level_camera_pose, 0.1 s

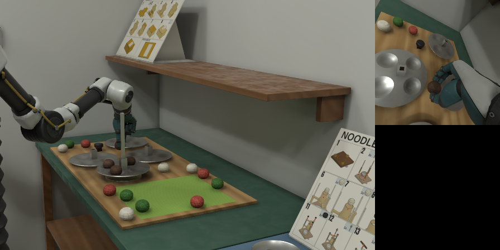R -242 453 1734, -5 100 -3, 3 3 100, 28, tips 14 23 124, 24 66 126, 6 67 126, -10 42 57, -22 41 52. Base. Camera 540, 0 22 98, 100 -1 0
R440613684495600497503503600028t500500500i500500500m500500500r500500500l500500500 B500500500

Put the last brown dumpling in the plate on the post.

R450610674493600496511505599013t502507499i500497499m500496498r500499500l501499501
